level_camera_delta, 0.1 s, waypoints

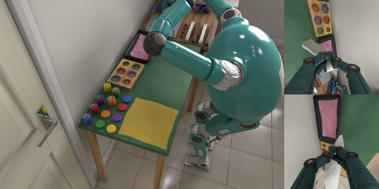R 140 743 1227, -44 88 -16, 89 40 -23, 0, tips 0 0 145, 12 1 146, -12 3 146. L 93 704 1067, -47 80 37, -66 -60 45, 0, tips 0 0 143, 12 -4 146, -12 -4 147. Base. Camera 1009, 1 76 65, 100 -1 0

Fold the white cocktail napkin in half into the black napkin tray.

R501489515512509506500t500530477i500475485m500476485 L497505508498487500500t500474481i500525484m500527483 B500500500
